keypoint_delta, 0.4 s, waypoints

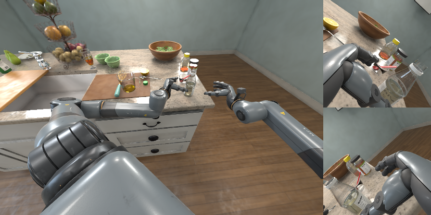R 272 361 473, -69 30 66, 69 0 73, 88, tips 17 -6 124, 28 99 125, 6 99 125, -17 99 121. L 108 369 525, 86 30 41, 43 0 -90, 96, tips 17 13 122, 29 -102 125, 6 -107 125, -18 -107 121. Camera 477, 0 73 68, 100 0 0

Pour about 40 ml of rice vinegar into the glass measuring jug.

R500500500503500504497500497t500500500i500500500m500500500r500500500 L556522530495500508503501490t500491502i500503500m500506500r500507500
